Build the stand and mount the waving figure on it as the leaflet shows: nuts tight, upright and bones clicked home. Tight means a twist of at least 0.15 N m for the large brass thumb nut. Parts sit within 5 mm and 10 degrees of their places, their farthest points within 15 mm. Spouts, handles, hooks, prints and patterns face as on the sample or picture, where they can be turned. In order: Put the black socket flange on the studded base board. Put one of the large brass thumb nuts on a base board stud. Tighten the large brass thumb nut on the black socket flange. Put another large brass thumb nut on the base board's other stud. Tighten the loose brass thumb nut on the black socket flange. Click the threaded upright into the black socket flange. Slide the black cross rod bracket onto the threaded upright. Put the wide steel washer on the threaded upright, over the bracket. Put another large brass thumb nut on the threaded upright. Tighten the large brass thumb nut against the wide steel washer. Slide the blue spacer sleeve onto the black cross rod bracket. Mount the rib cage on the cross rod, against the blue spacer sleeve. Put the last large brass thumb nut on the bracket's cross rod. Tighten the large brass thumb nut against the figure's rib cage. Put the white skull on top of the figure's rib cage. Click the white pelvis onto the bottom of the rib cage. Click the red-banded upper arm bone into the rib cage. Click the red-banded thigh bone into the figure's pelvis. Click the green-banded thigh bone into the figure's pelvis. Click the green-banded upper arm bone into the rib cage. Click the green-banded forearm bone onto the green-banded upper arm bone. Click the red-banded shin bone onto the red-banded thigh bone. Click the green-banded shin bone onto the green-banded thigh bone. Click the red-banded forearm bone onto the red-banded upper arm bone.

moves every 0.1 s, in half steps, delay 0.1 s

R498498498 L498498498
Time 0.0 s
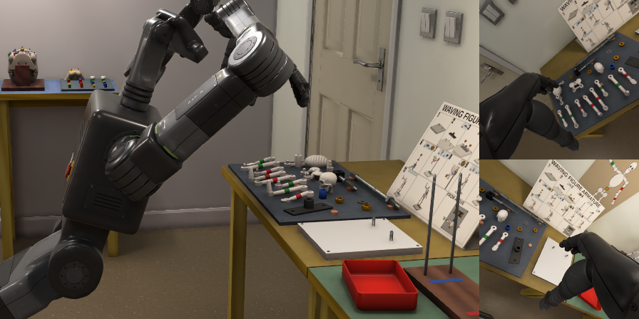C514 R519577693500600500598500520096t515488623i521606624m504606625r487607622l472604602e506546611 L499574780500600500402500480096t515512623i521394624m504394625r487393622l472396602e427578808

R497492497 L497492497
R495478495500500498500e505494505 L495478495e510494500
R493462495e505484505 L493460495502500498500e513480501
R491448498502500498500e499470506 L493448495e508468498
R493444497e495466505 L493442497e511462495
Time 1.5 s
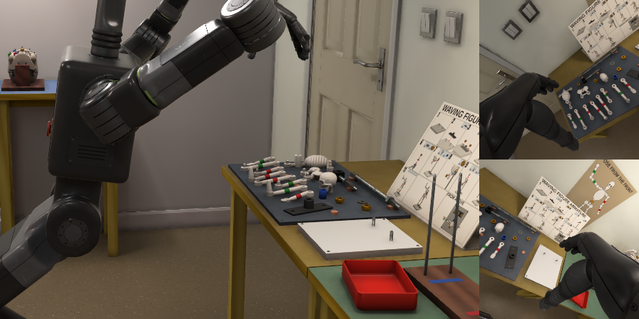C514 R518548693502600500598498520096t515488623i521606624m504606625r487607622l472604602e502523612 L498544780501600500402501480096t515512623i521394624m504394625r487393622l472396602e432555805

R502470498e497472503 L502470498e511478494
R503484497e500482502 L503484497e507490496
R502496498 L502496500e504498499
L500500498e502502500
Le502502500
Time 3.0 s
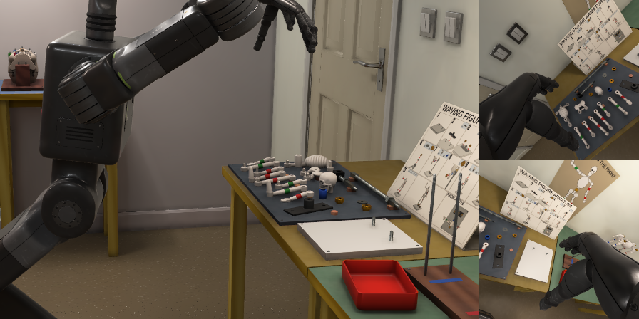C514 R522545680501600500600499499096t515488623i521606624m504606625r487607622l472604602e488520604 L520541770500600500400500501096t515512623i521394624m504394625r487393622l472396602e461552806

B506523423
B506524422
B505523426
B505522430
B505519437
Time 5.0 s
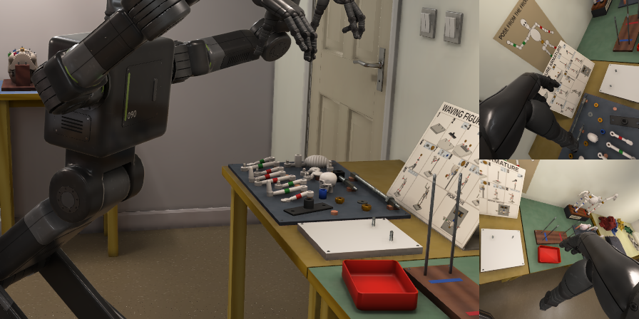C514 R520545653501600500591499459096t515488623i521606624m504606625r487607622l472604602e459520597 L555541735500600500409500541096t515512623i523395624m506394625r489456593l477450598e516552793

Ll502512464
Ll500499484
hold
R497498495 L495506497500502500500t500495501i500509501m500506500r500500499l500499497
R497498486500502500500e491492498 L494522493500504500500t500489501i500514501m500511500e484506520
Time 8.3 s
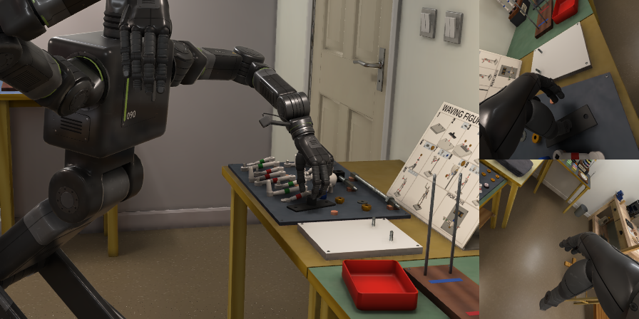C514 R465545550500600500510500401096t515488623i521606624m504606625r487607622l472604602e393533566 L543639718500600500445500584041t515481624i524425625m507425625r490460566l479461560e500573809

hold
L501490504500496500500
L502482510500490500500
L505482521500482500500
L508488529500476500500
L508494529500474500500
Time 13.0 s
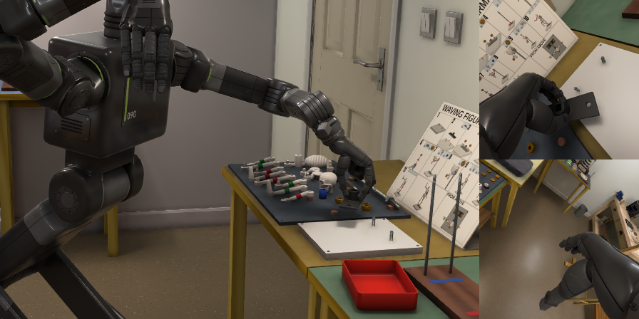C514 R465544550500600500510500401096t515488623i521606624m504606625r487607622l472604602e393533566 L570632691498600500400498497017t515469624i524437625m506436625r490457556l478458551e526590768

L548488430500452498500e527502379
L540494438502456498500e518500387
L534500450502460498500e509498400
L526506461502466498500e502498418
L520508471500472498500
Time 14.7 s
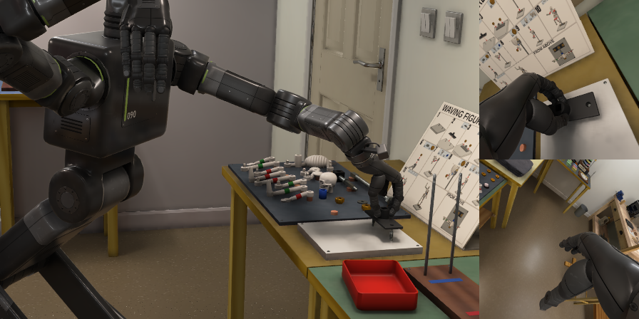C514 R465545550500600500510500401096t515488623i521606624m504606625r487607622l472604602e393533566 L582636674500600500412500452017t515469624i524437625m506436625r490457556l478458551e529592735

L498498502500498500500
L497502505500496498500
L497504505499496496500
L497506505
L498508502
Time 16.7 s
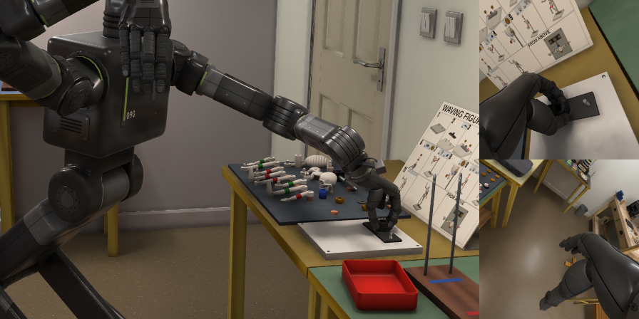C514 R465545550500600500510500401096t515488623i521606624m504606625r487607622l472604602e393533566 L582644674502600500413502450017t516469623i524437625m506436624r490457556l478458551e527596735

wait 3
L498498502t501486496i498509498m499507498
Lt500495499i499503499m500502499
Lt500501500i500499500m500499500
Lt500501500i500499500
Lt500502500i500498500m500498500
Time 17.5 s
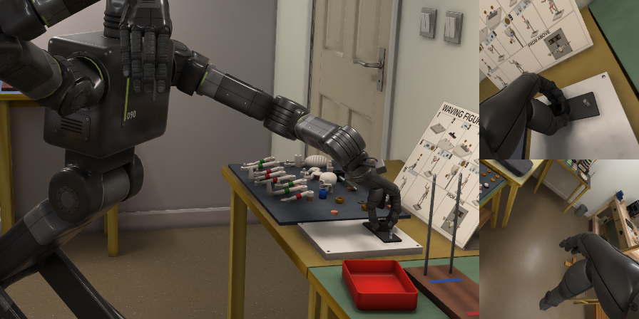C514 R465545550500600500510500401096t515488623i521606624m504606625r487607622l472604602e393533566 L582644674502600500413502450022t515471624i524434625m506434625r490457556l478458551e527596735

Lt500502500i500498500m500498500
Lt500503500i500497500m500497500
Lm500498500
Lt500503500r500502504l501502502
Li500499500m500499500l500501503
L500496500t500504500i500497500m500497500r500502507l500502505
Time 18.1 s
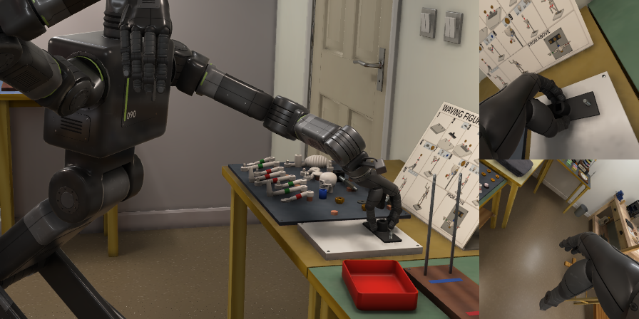C514 R465545550500600500510500401096t515488623i521606624m504606625r487607622l472604602e393533566 L582645674502600500413502450028t515475624i524431625m506431625r490458559l478460553e527596735

L500482500i500496500m500496501r500500504
L497464507498498500500t500502501i500499500m500499501r500500504l500500503
L496456529498492500500r500500502l501500502
L494460559497484503500m500501500r500500502
L495472589497476503500r500500502l501500501
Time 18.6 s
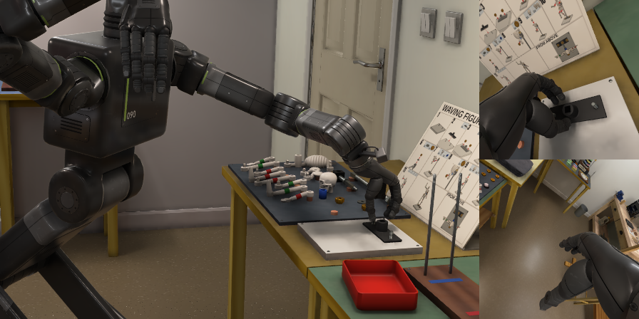C514 R465545550500600500510500401096t515488623i521606624m504606625r487607622l472604602e393533566 L581637679501600498416500446033t515478625i524429625m506429626r490459564l479460558e528594740

L495484610498472502500l500500501e499498578
L495498618500470502500r500501501e493500581
L497504615500472502500e488502576
L497510607502472502500e486504567
L496510595502474502500
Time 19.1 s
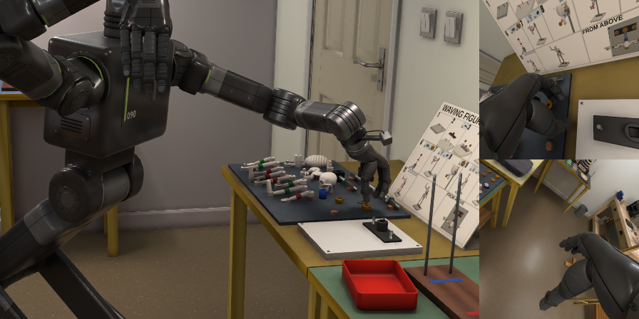C514 R465544550500600500510500401096t515488623i521606624m504606625r487607622l472604602e393533566 L580637708501600498433499426033t515478625i524430625m506429626r490460566l478461559e526594760

L494512577502476502500
L497512562502480502500
L496518540502486502500
L498520521
L499514506
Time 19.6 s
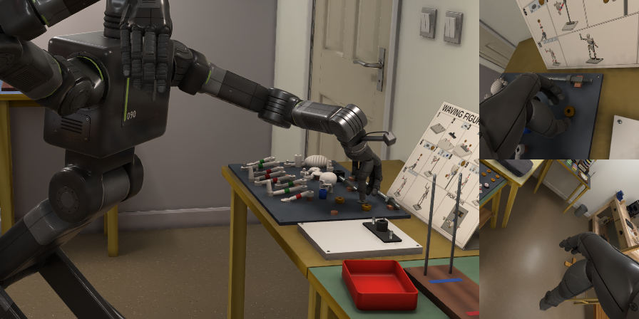C514 R465544550500600500510500401096t515488623i521606624m504606625r487607622l472604602e393533566 L580641721500600500444500417033t515478625i524430625m506429626r490460566l478461559e523596767

hold
hold
L498498500
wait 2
L498510500
L498522500t500498500m500501500
L500528500i500501500
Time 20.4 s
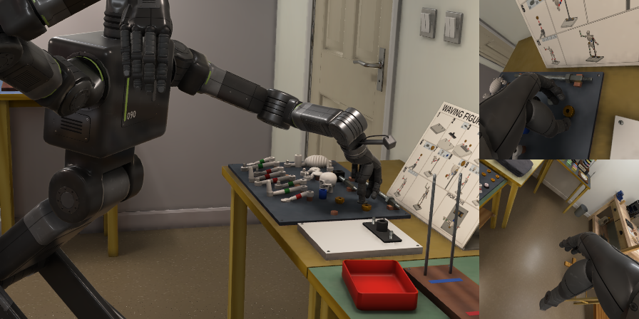C514 R465544550500600500510500401096t515488623i521606624m504606625r487607622l472604602e393533566 L580644721500600500444500417033t515478625i524430625m506429626r490460566l478461559e523597767

L500524502
L498514502
hold
hold
Lt500496500i500503500m500503500
Lt500494500i500508500m500505500
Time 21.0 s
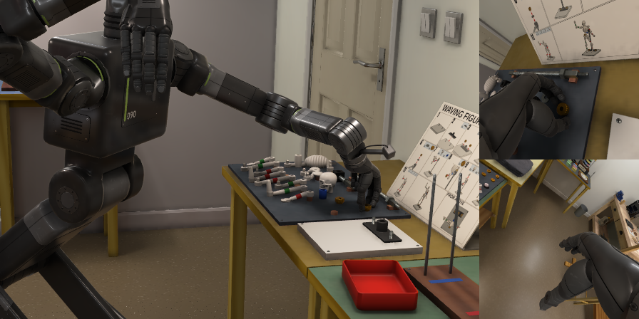C514 R465544550500600500510500401096t515488623i521606624m504606625r487607622l472604602e393533566 L580648721500600500444500417030t515476625i524431625m506430625r490460566l478461559e522599766

Lt500494500i500505500m500505500
Lt500495500i500505500m500505500
Lt500500499i499500500m500505500
Lt500495498i499503499m500502499
Lt501488497i499506498m500503498r500500498l501500499
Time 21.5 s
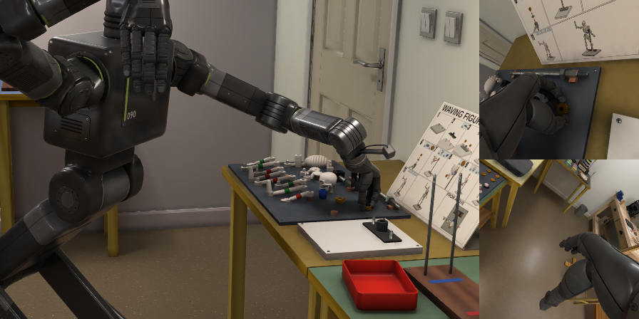C514 R465544550500600500510500401096t515488623i521606624m504606625r487607622l472604602e393533566 L580648721500600500444500417020t515472625i524436626m506437626r490460566l478461559e522599766

Lt501485496i499506498m500504497r500500497l501500497
Li499506498r500500497
Lt501488497i499507498m500505498r500500497l501500498
Lr500500497l500500498
Lr500500497l500500498
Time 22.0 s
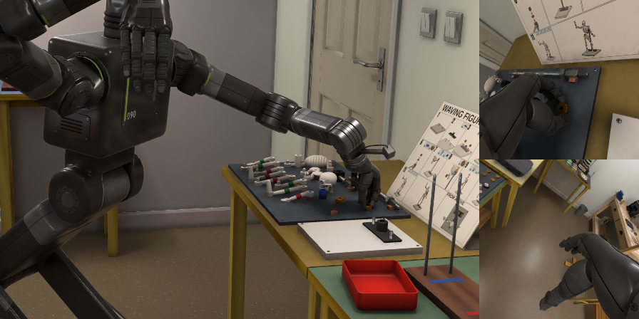C514 R465544550500600500510500401096t515488623i521606624m504606625r487607622l472604602e393533566 L580648721500600500444500417018t515469624i524436625m506437625r490460562l479460556e522599766

hold
L498496500r500499497l500499498
L498480500
L501462494500496498500
L504458471496484499500r500499498l500499498e517484466
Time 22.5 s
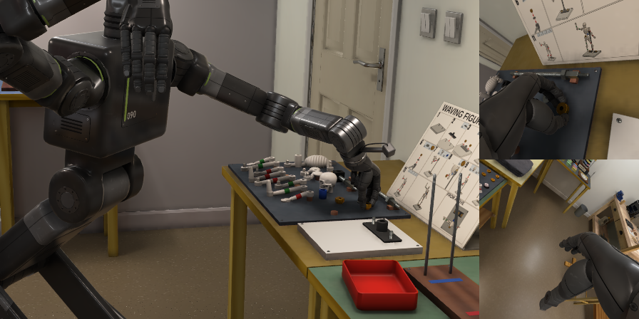C514 R465544550500600500510500401096t515488623i521606624m504606625r487607622l472604602e393533566 L580644721500600500445500416018t515469624i524436625m506437625r490459558l478459553e523598766

L503466440494470501500e525484429
L501470412494460501500e537458400
L498470396498456502500r499499499e542428384
L497470400502456500500t501486496i499508498e533420380
L492476410504458499500t501484495i499509497m500506498r499498499e514434378
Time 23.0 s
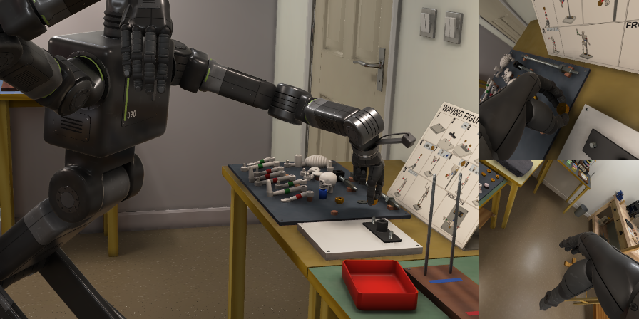C514 R465545550500600500510500401096t515488623i521606624m504606625r487607622l472604602e393533566 L580637699500600498476498403018t515469624i524436625m506437625r490458556l478459551e531585741

L492484428504462499500t502483494i498510497m500507497e498454390
L492492444502470500500r500499500e492472406
L495510466502482500500t502484495
L497518484500492500500
L498518498
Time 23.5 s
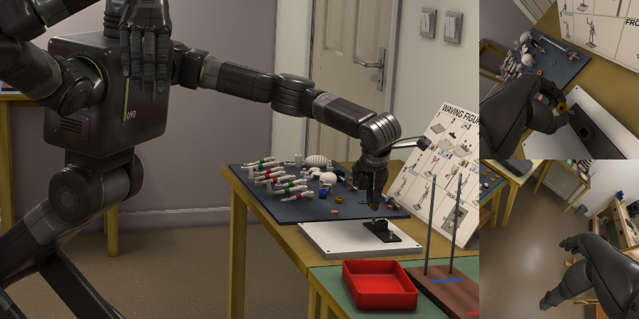C514 R465545550500600500510500401096t515488623i521606624m504606625r487607622l472604602e393533566 L579637686501600500498500400017t515469624i524436625m507437625r490457556l478458551e529579721

hold
hold
hold
hold
L499502504500500498500
L499506504501500496500
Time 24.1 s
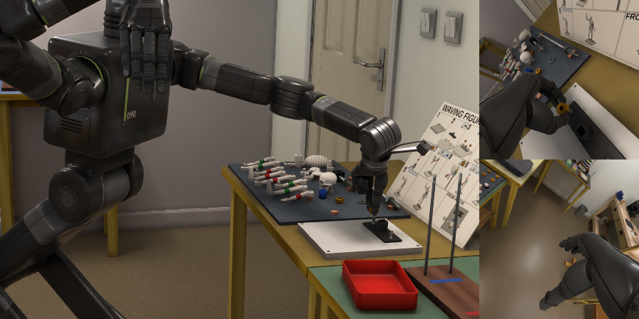C514 R465545550500600500510500401096t515488623i521606624m504606625r487607622l472604602e393533566 L579638686501600500498500400017t515469624i524436625m507437625r490457556l478458551e529580721

L499508504501500496500
L498508502
L498508502
L498508502
L498508502
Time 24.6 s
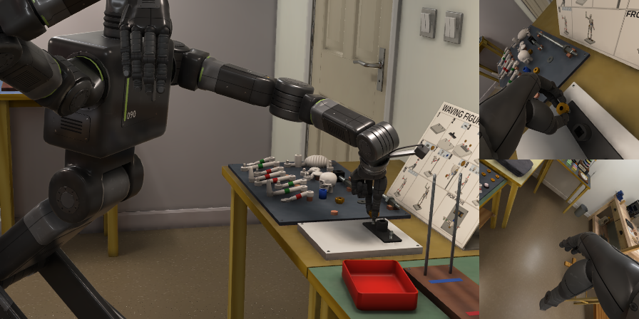C514 R465545550500600500510500401096t515488623i521606624m504606625r487607622l472604602e393533566 L579641686503600501498501400017t515469624i524436625m507437625r490457556l478458551e529582721

L498508502
L498508502
L498508502
L500508500
L500508500
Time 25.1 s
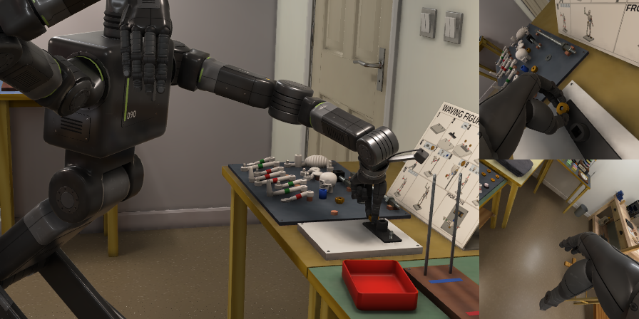C514 R465545550500600500510500401096t515488623i521606624m504606625r487607622l472604602e393533566 L579644686503600501498501400017t515469624i524436625m507437625r490457556l478458551e528583721

L498504500
L498498502
hold
hold
hold
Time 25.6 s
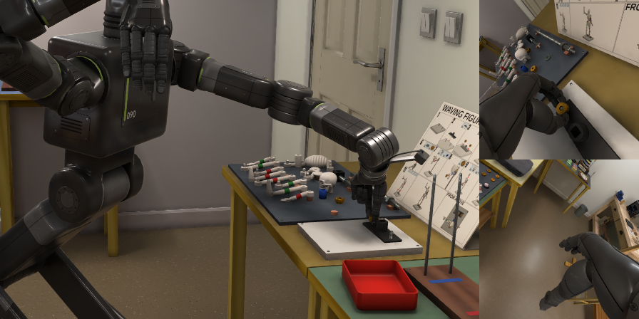C514 R465545550500600500510500401096t515488623i521606624m504606625r487607622l472604602e393533566 L579644686503600501498501400017t515469624i524436625m507437624r490457556l478458551e528583720

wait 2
L498498500500540500500
L498498500502584500500
L498498502502608500500e520486600
L498498502502610502500t501487496i499509497m499506498
L498498500502578502500t500494498i500504499m500502499
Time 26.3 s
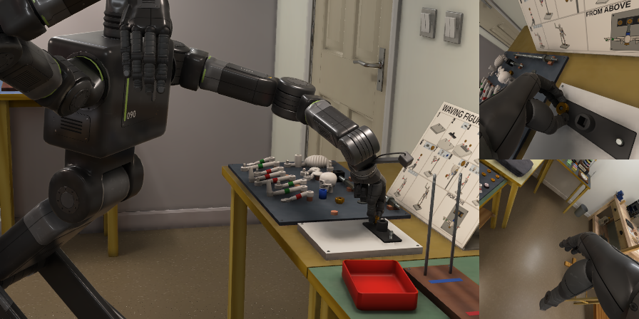C514 R465544550500600500510500401096t515488623i521606624m504606625r487607622l472604602e393533566 L579644686503600500444502417017t515468624i524436625m506437625r490457556l478458551e532581738

L498498500502534500500t500501500i500499500m501500500
Lm501499500
Lt500502500i499498500m500498500
Lt500502500i500498500m500498500
Lt500503500i500497500m500497500
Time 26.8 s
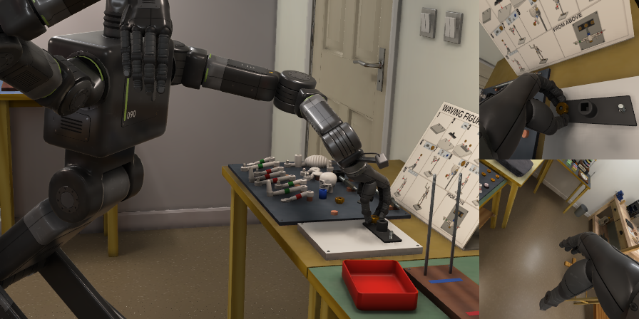C514 R465545550500600500510500401096t515488623i521606624m504606625r487607622l472604602e393533566 L579644686503600501425503434022t515470624i524433626m507434625r490457556l478458551e532580742

hold
Li500499500
Lt500502500r500500503l500501501
L498498502498498500500t500503500r500502506l501502505
L500498502498464500500t500508500i500494500m500494500r500501504l500501504
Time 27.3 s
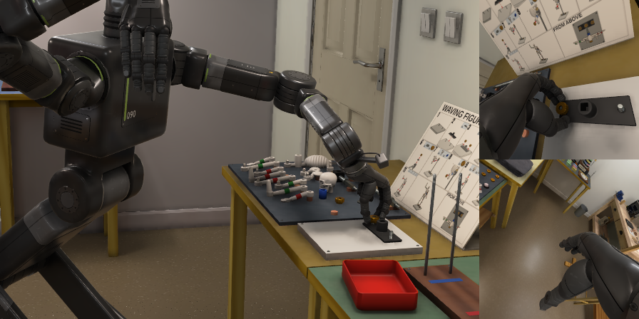C514 R465545550500600500510500401096t515488623i521606624m504606625r487607622l472604602e393533566 L579644686503600501426503433028t515474624i524431626m507431625r490457559l478460553e532580742

L501498504498418500500t500511500i500490500m499490500r500502505l500501503e492514426
L500500500498394498500i500491500l500500502
L500498500498392498500m500495500r500502503
L498498511498420502500t500502500r500500502l501500502
L499498525499462504500r500500502
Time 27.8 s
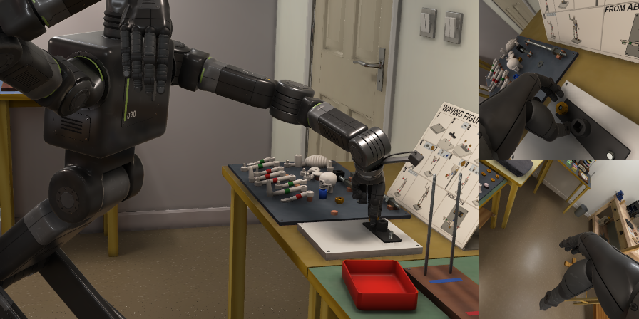C514 R465545549500600500510500401096t515488623i521606624m504606625r487607622l472604602e393533566 L579644686502600501494501400049t514485624i524421626m506421625r490460564l478460557e528584721

L494498538499490504500t501501500l500500502
L478498542498500502500l500500502e513502559
L476498542e511500561
L489498543
L509498539t501495500
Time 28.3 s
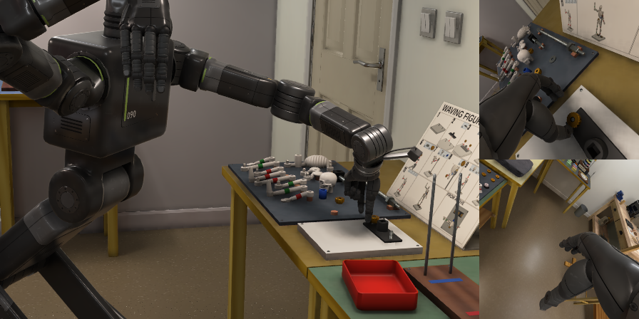C514 R465544550500600500510500401096t515488623i521606624m504606625r487607622l472604602e393533566 L575644695500600500498500400053t513489624i524421626m507421625r490460566l478461559e531584733

L527498529
L537498510t503497501
L539498489t506499501
L522498471t505502501
L504500460t504504500
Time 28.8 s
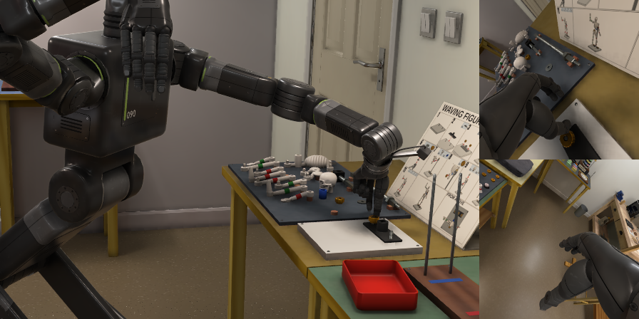C514 R465544550500600500510500401096t515488623i521606624m504606625r487607622l472604602e393533566 L582644698500600500499500400045t515481624i524421626m507421625r490460566l478461559e530583731

L482500465t501506500
L466498477t497507500
L461498498t494506500
L464500520t491502500
L481500537t492498500
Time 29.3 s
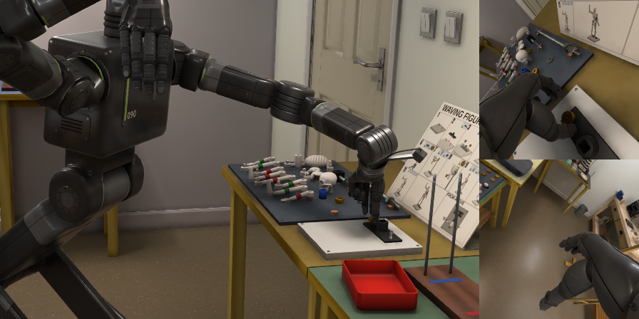C514 R465545550500600500510500401096t515488623i521606624m504606625r487607622l472604602e393533566 L576644693500600500499500400056t517492624i524421626m507421625r490460566l478461559e530585730

L501500543t495495500
L521500532t499493500
L534498517t502493500
L536498496t505495500
L529498475t507499500
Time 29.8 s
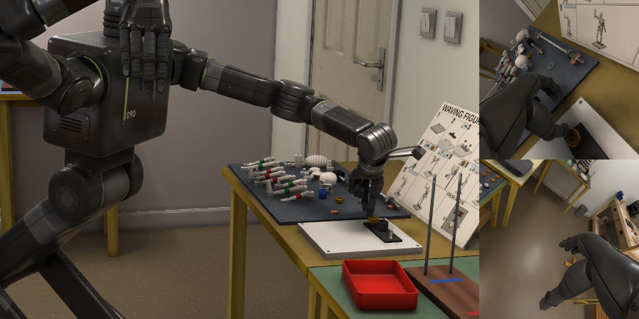C514 R465544550500600500510500401096t515488623i521606624m504606625r487607622l472604602e393533566 L580644699500600500499500400047t509483624i524421626m507421625r490460566l478461559e530585734

L510498463t506502500
L489498461t504506501
L471500472t500509501e500498492
L459500489t496510501
L459500511t491508500
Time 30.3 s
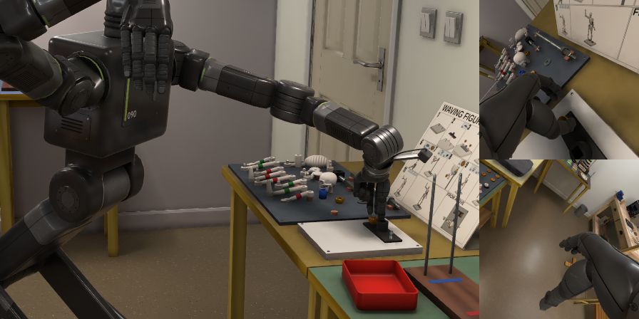C514 R465545550500600500510500401096t515488623i521606624m504606625r487607622l472604602e393533566 L579644691501600500499500400053t523489625i524421626m507421625r490460566l478461559e530583726

L470500533t490501500
L493500541t493496500
L514500538t497494500
L529500522t501493500
L536498504t504494500
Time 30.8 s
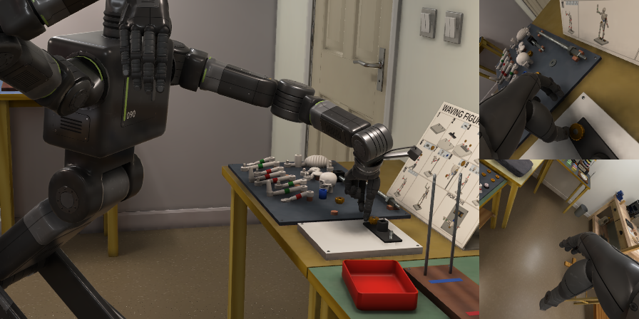C514 R465544550500600500510500401096t515488623i521606624m504606625r487607622l472604602e393533566 L577644699500600500498500400053t508489624i524421626m507421625r490460566l478461559e531585735

L531498483t508497501
L519498465t508501501
L497500460t506505501
L476500464t503509501
L463500481t498510500
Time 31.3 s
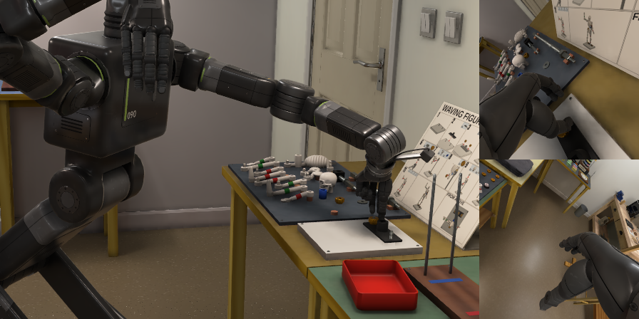C514 R465545550500600500510500401096t515488623i521606624m504606625r487607622l472604602e393533566 L582644693501600500499500400045t523481624i524421626m507421625r490460566l478461559e529583725

L457500501t493508500
L464500514t491504500
Lt490497500
Lt494495500
Lt496494500
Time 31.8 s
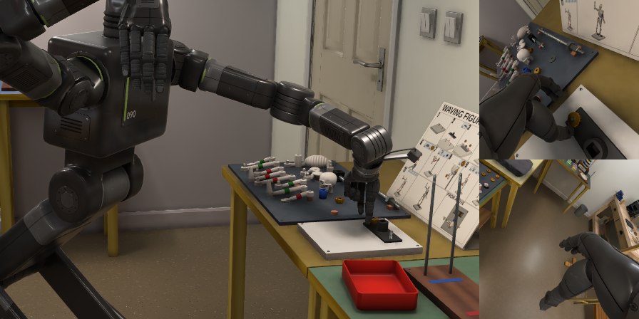C514 R465544550500600500510500401096t515488623i521606624m504606625r487607622l472604602e393533566 L575644693500600500499500400054t513490624i524421626m507421625r490460566l478461559e530585731

Lt500496500
Lt502497500
Lt503499500
L498498500t503499500
Lt503499500
hold
Lt503499500
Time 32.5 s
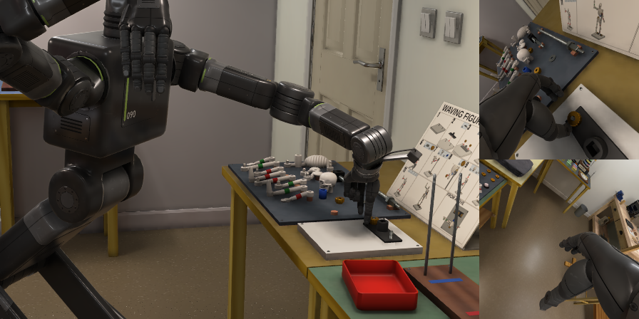C514 R465545550500600500510500401096t515488623i521606624m504606625r487607622l472604602e393533566 L575645693500600500498500400050t514486624i524421626m507421625r490460566l478461559e530585730

hold
L499500504t503499500
L499500513t503499500
L499500525t503499500
L502500538
L511500543t503496500e505492532
L528498533t504495500
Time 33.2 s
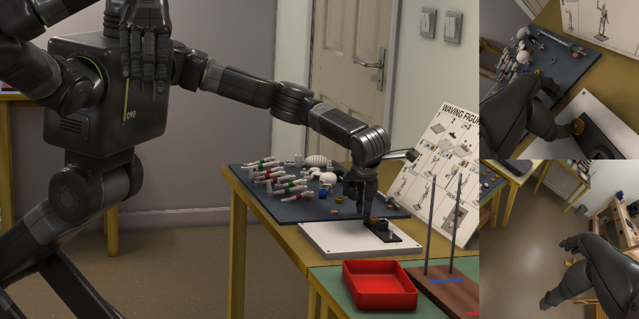C514 R465545550500600500510500401096t515488623i521606624m504606625r487607622l472604602e393533566 L576645699500600500498500400050t515486624i524421626m507421625r490460566l478461559e531585736

L542498513
L541498489t499500500
L532496470
L513496458t498503500
L493498459
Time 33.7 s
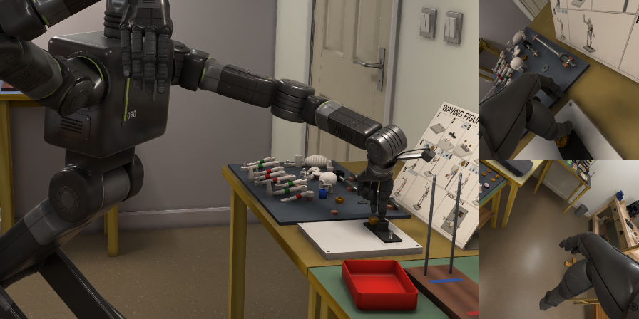C514 R465545550500600500510500401096t515488623i521606624m504606625r487607622l472604602e393533566 L584645695500600500498500400049t516485624i524421626m507421625r490460566l478461559e529583724

L474498465
L467498479
L476500491
hold
hold
